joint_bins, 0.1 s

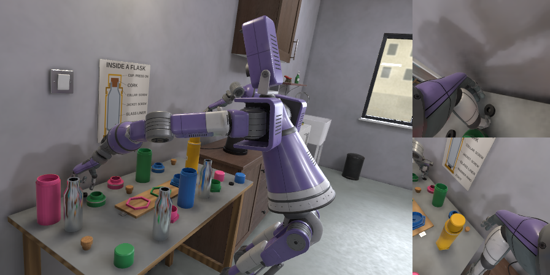R joints 120 78 -78 129 -101 71 -143, 447 -240 295, 0 0 -100, 96 29 0, 96, tips 15 -11 123, 24 105 124, 6 106 125, -10 40 66. L joints 107 40 -115 54 62 -49 82, 655 414 42, -1 -1 -100, -70 -72 1, 40, tips 15 -19 125, 24 -74 125, 6 -75 125, -10 -40 66. Torso joints 432. Base. Camera -246 1052 571, 47 -85 -24, -85 -51 13

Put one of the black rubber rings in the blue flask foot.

128 128 128 128 128 128 128 255 128 128 128 128 128 128 128 128 128 128 128 128 128 128 128 128 127 129 127 109 128 128 128 128 128 128 128 128 128 128 128 128 128 128 128 128
